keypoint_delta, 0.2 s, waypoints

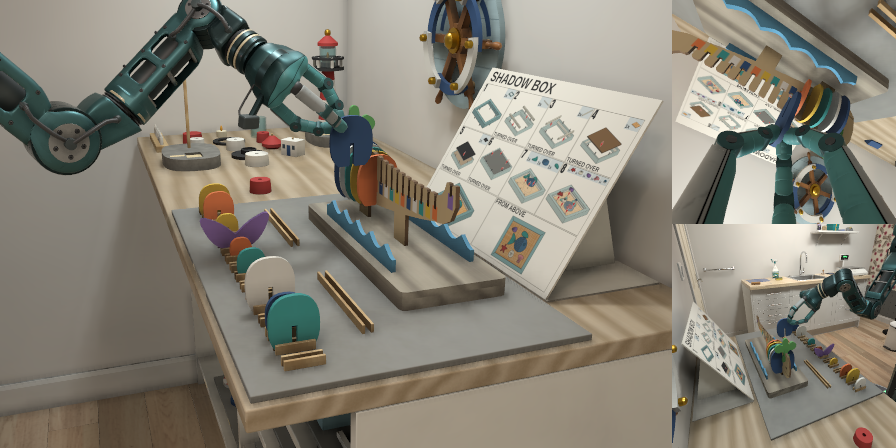R -2 195 1067, 73 64 25, -32 0 95, 1, tips 0 -13 152, 6 3 149, -5 3 151. Base. Camera 406, 0 32 95, 100 0 0

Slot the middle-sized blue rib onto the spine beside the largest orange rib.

R535487519507498480493498520t500526484i476486480m527484476 B500500500
